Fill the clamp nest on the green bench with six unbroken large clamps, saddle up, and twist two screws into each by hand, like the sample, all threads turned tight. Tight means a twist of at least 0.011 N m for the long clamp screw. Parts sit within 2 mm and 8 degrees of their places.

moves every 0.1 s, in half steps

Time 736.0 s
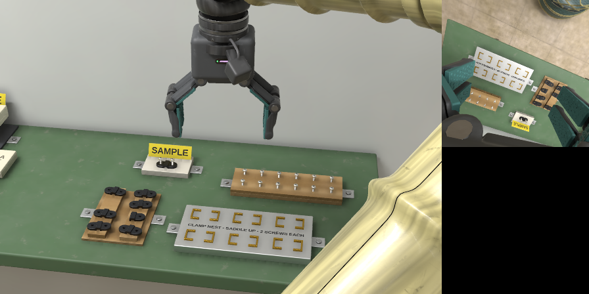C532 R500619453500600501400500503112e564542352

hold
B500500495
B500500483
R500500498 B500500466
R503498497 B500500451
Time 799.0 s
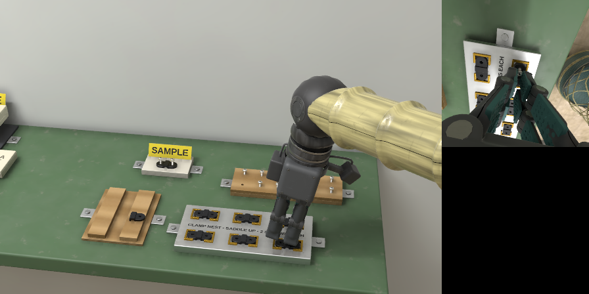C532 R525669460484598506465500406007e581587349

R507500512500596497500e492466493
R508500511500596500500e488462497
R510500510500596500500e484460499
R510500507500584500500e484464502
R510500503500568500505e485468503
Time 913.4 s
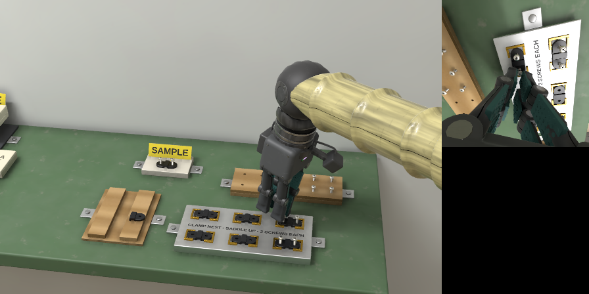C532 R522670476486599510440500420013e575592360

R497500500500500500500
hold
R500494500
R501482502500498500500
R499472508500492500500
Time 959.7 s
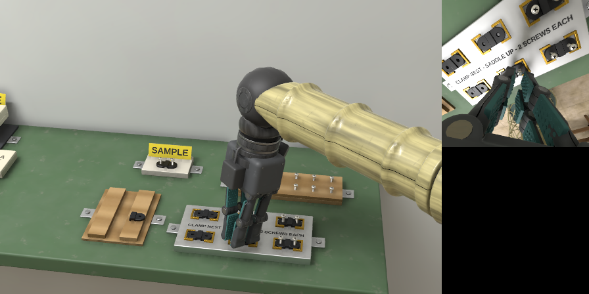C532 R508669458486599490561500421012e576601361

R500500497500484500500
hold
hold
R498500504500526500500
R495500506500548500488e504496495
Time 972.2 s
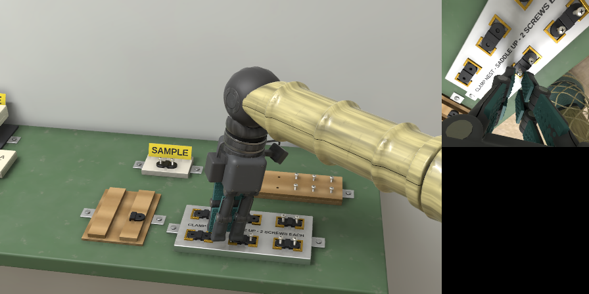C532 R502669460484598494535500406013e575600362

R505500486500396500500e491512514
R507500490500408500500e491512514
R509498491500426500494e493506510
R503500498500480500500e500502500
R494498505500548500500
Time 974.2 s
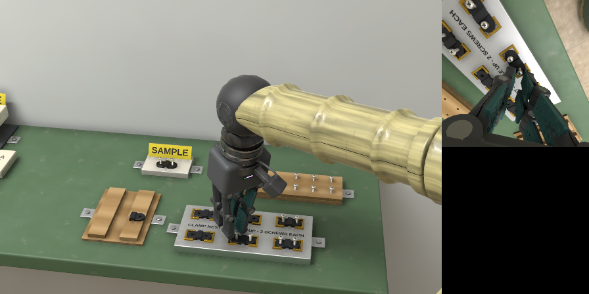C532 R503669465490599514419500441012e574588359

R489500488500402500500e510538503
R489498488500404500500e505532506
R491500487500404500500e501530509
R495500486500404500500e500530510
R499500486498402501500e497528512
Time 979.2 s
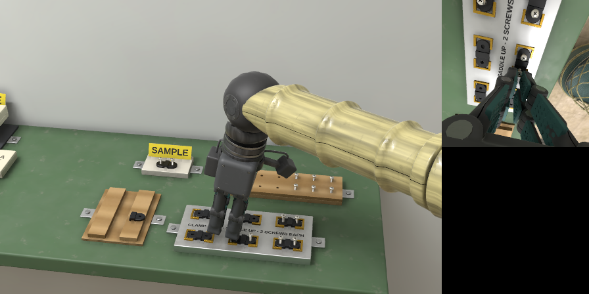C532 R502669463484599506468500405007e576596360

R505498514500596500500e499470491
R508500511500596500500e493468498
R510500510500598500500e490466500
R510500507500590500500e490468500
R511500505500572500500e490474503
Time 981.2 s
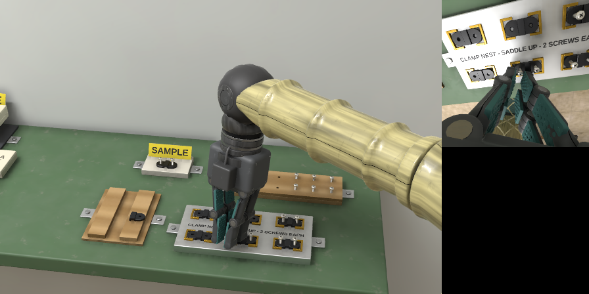C532 R503669458490598486582500443007e573602365

R493500508500560500500e506492491
R490500510500596500500e509488486
R492500513500606500500e509486486
R493500515500606500500e510482483
R496500515500602500500e507478485
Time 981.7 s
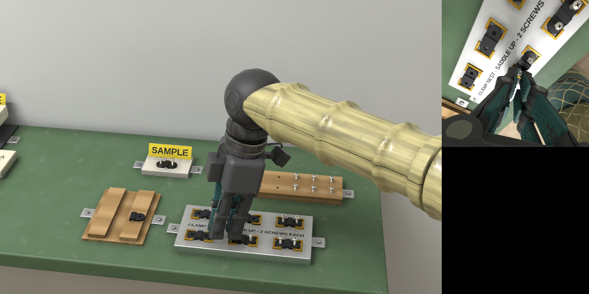C532 R501669461483598499508500400007e575599362

R499500516500600500500e505478486
R503500515500598500500e502472489
R507500512500596500500e500472490
R508500511500596500500e495470496
R510500510500598500500e492468499
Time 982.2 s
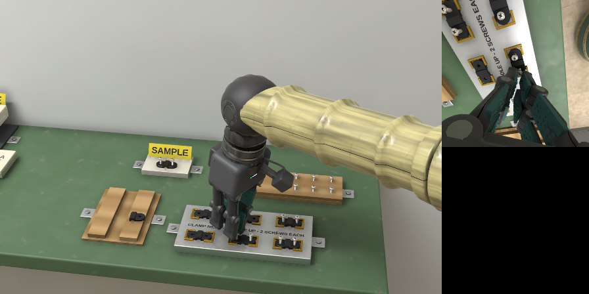C532 R503670465488598513427500432007e575592359

R511500509499592498500e488466501
R509500506499576498500e488474504
R504500502500540500505e494486502
R496500498500476500500
R489498495500426500500e510526497
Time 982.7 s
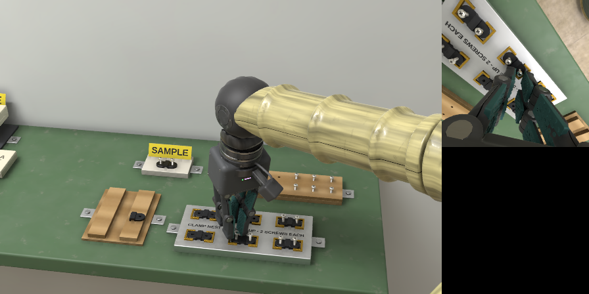C532 R504669466492599515412500453012e574587359

R487500492500408500500e513538498
R489502488501404502500e512536499
R491498487501404502500e508532501
R493498488500404500500e501530509
R495500486500404500500e498528511
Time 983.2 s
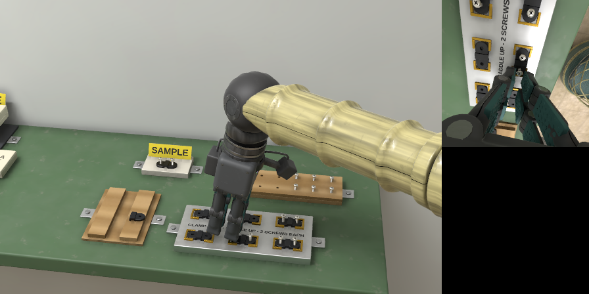C532 R501669462483599503481500402012e576596360

R498502487500402500500e495524514
R501498484500398500500e493522515
R504500485500398500500e492518516
R505500486500410500500e492514513
R506500491500428500500e491510514
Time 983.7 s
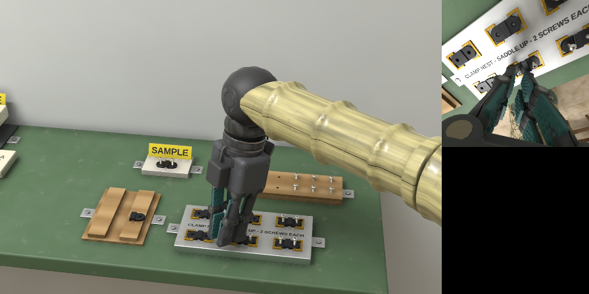C532 R502670459486599489563500422012e575601363

R504500495500456500500
R502498499500482500500
hold
hold
R498500501500506500500
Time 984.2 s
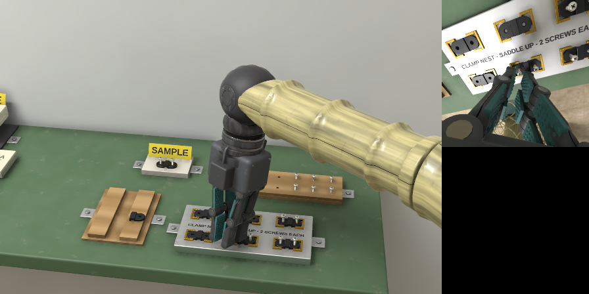C532 R503669458488599488572500431012e574602364

R495500504500532500500
R495500506500558500500e504494495
R495498506500558500500e507496490
R496500505500544500488e504496495
R498500504500524500500
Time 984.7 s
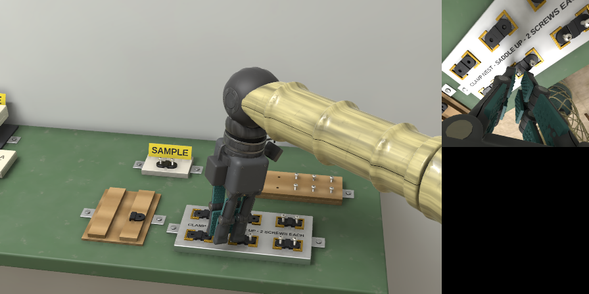C532 R502669460484598493539500408008e575600362

hold
hold
R498500501500506500500
R496500505500538500500
R497500510500574500500e506486488
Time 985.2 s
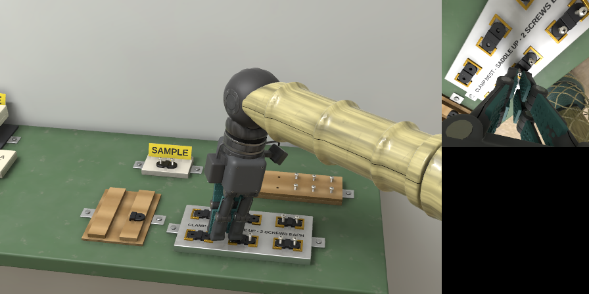C532 R501669461483598497519500402006e575599362

R499500513500592500500e506486488
R501500514500594500500e503480490
R503500515500594500500e500476493
R505500514500596500500e499470491
R508500511500596500500e495466494
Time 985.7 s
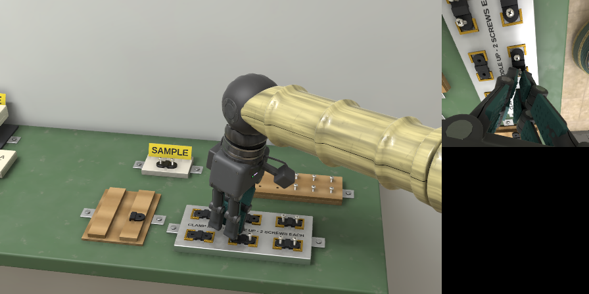C532 R502669465486598511437500423006e576593359

R510500510500592500500e490466500
R510500507499584498500e490470500
R508500504499570498500e490474503
R507500502500556500500e491478501
R506500501500542500500
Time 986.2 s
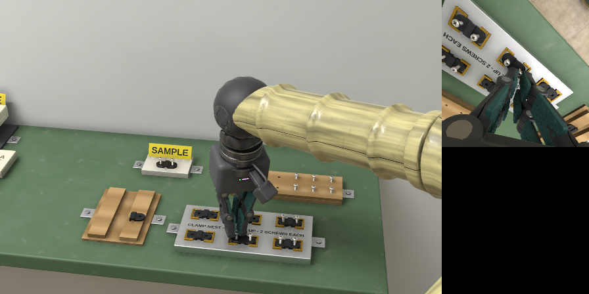C532 R505670466496598517403500477007e573585359

R503500500500524500500
hold
hold
R500500500500500500510
R500500500500500500506
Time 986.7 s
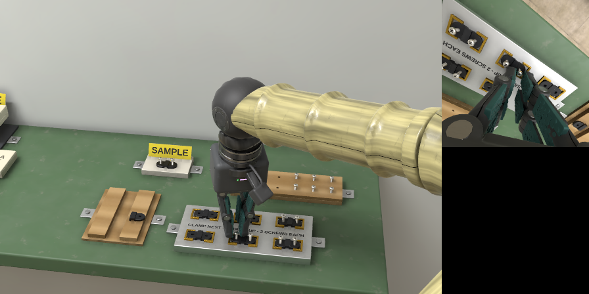C532 R505670466497598517401500484016e572584359

hold
hold
R500498500
R500488500500498500500
R501476502500494500500e500496497
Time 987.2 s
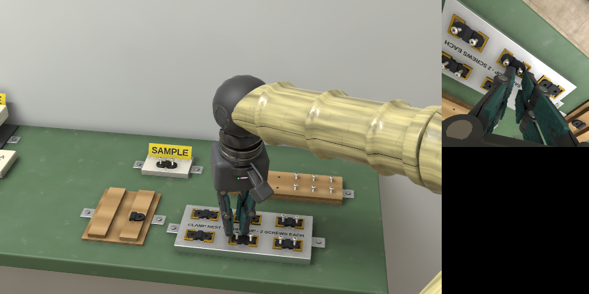C532 R505668466496598517402500483013e573583359

R510472517500480500500e501504502
R520476535500462500500e500516507
R532486551500448500500e497530517
R542498561500438500500e493540525
R548500569502430499500e488544534
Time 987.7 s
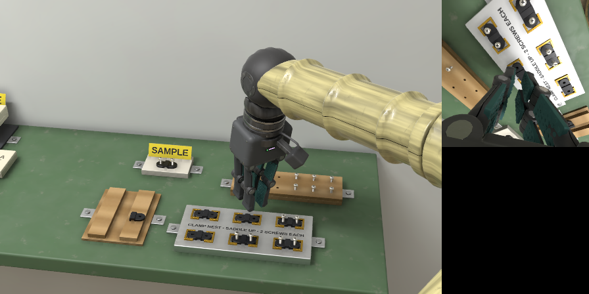C532 R513664478490599514418499443013e572589362

R550502572502428499500e481546539
R551500570502426499500e473544544
R549500563500428500500e467538544
R543502553502432499500e466534545
R535508544502442499500
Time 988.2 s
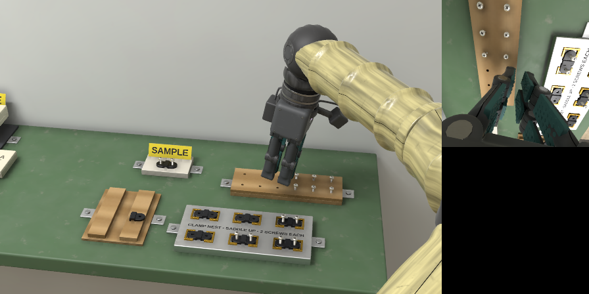C532 R526664494483598505469499405013e565600374

R523516528502458499500
R511518515502472499500
R504514505502486499500
hold
hold
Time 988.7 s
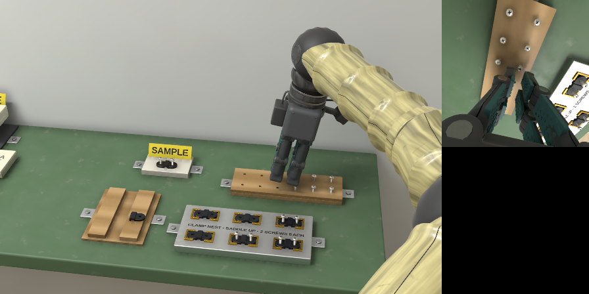C532 R528668498483598502486500401013e561604378

hold
R499508498
R500516500
R500516500
R500512500
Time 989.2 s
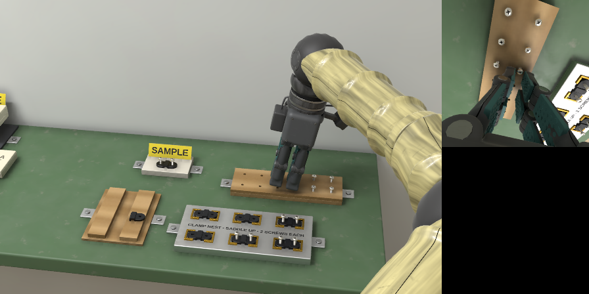C532 R529671498483598502486500401013e561605378

hold
hold
R500498500500500500494
hold
hold
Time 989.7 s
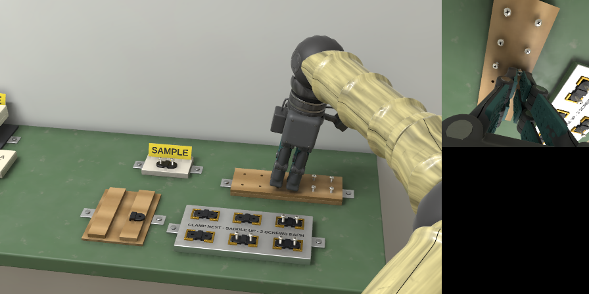C532 R529671497483598502486500401007e561605378

hold
hold
R498500501500500500497
R498500501500500500505
hold
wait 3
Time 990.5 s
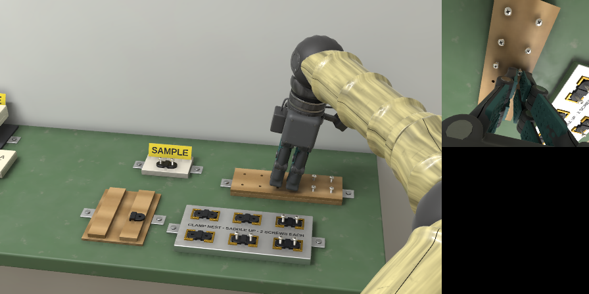C532 R529671498483598502486500401007e561605378

R499490498
R499480498500496500500e502496496
R494468492500486500500e502490496
R487466482500472500500e504486495
R477472465500452500500e510490490
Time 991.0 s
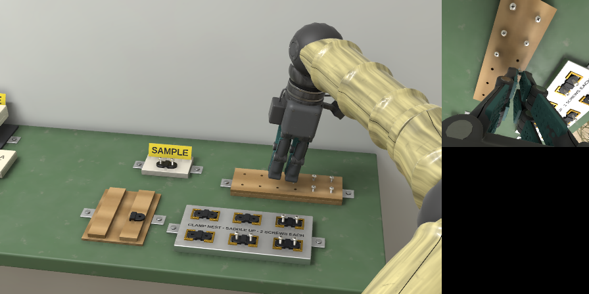C532 R527665495483598500501500400007e562603377

R467482448500436500500e519496481
R458492436498424501500e519494479
R457496430498416501500e519496481
R458498432497414500500e515500484
R465500439497416500500e510502490
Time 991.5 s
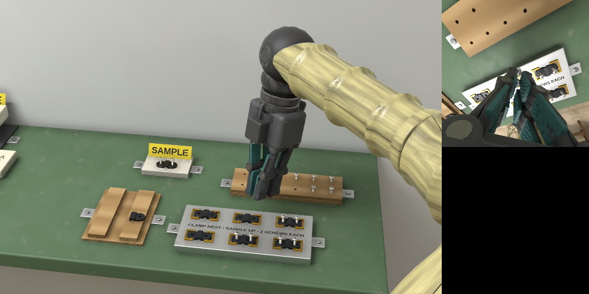C532 R516663478488599489567500426007e567602372

R472502448498422501500e509502491
R478504459498434501500e507502492
R486508471498452501500e505506496
R492514486498470501500
R498516494500486500500
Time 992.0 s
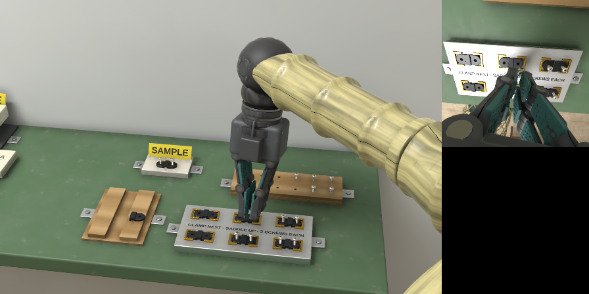C532 R512665470493598484593500464007e568603371

R499512498
hold
hold
hold
R497500502499500498500
R495502504498500497500
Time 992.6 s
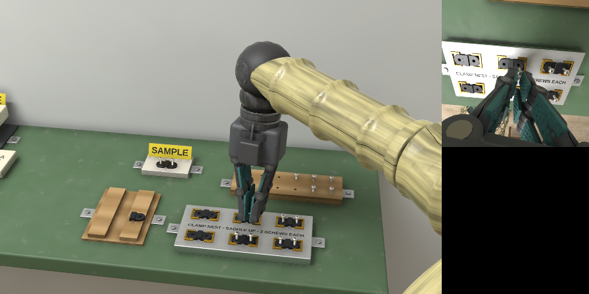C532 R512666470494598483593499465007e568603371

hold
R497502500500500497500
R499502498
R498504501
R498504501
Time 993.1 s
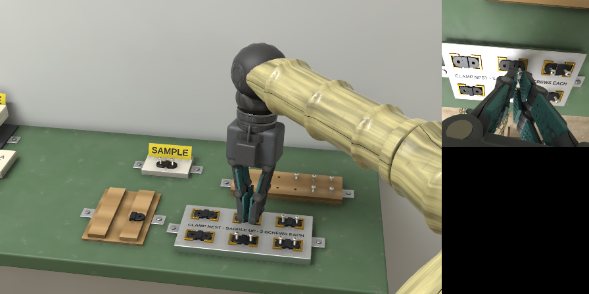C532 R512667470496599483593498465007e567603372

hold
hold
R500500500
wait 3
R497502500
R497504500
R500506500
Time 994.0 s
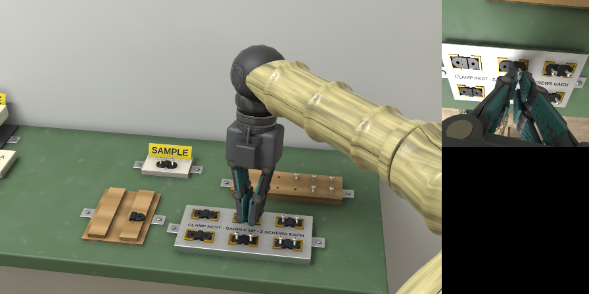C532 R512668470496599483593498465007e567603372

R500506500
hold
hold
R500502500
hold
R500504500
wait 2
R494504502500542503507e506508495
